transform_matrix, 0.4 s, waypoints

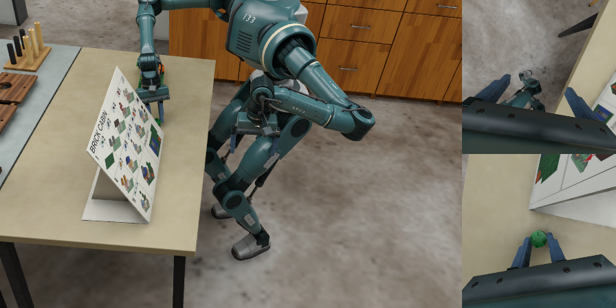R 424 10 782, -2 34 -94, 100 2 -1, 32. L 249 419 924, -1 0 -100, 92 -40 -1, 110. Base. Camera 819 1332 1802, -37 -67 -64, -91 40 10
right matrix: -0.017 1.000 -0.017 0.424 0.941 0.021 0.339 0.010 0.339 -0.010 -0.941 0.782; gripper: 0.032
left matrix: 0.399 0.917 -0.007 0.249 0.917 -0.399 0.004 0.419 0.000 -0.008 -1.000 0.924; gripper: 0.110
base: 0.000 0.000 0.000

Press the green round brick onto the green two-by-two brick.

right matrix: -0.018 1.000 -0.017 0.424 0.941 0.023 0.339 0.010 0.339 -0.010 -0.941 0.788; gripper: 0.023
